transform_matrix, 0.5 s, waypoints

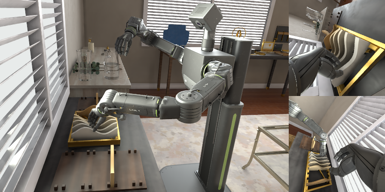R 499 -55 1123, 16 23 -96, 55 79 28, 26, tips 13 20 104, 18 59 105, 3 59 105, -11 59 102, -23 60 92. L 647 205 838, 43 1 -90, 3 100 2, 16, tips 12 -24 105, 18 -53 105, 3 -53 105, -10 -53 102, -23 -56 91. Base. Camera 619 1086 1331, -19 -91 -36, -98 18 6
right matrix: -0.821 0.549 0.158 0.499 0.572 0.788 0.229 -0.055 0.001 0.278 -0.960 1.123; gripper: 0.026; thumb: 0.013 0.020 0.104; index: 0.018 0.059 0.105; middle: 0.003 0.059 0.105; ring: -0.011 0.059 0.102; little: -0.023 0.060 0.092
left matrix: -0.902 0.030 0.431 0.647 0.035 0.999 0.005 0.205 -0.430 0.020 -0.902 0.838; gripper: 0.016; thumb: 0.012 -0.024 0.105; index: 0.018 -0.053 0.105; middle: 0.003 -0.053 0.105; ring: -0.010 -0.053 0.102; little: -0.023 -0.056 0.091
base: 0.000 0.000 0.000

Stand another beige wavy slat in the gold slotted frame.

right matrix: -0.821 0.549 0.158 0.499 0.571 0.788 0.229 -0.055 0.002 0.278 -0.961 1.123; thumb: 0.012 0.019 0.105; middle: 0.003 0.059 0.106
left matrix: -0.869 -0.252 0.427 0.638 -0.210 0.967 0.143 0.227 -0.449 0.035 -0.893 0.885; gripper: 0.027; thumb: 0.012 -0.019 0.105; index: 0.018 -0.059 0.105; middle: 0.004 -0.059 0.105; ring: -0.010 -0.059 0.102; little: -0.023 -0.060 0.091
